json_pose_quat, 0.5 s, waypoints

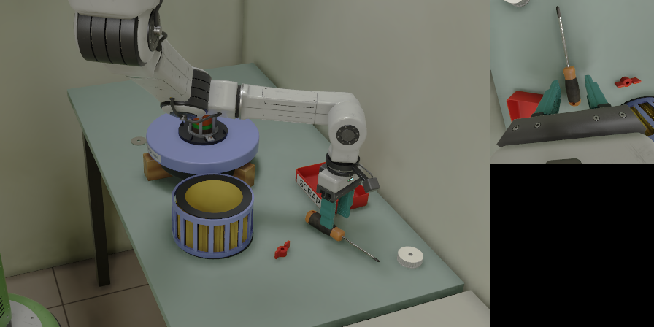R 677 298 58, 0 0 -100, -50 -87 0, 47. Base. Camera 760 -981 998, -18 82 -54, 97 24 3
{"arm": {"position": [0.677, 0.298, 0.058], "rotation": [0.001, 0.966, -0.259, -0.001], "gripper": 0.047}, "base": [0.000, 0.000, 0.000]}

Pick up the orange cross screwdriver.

{"arm": {"position": [0.682, 0.298, 0.014], "rotation": [-0.001, 0.962, -0.275, 0.001]}}
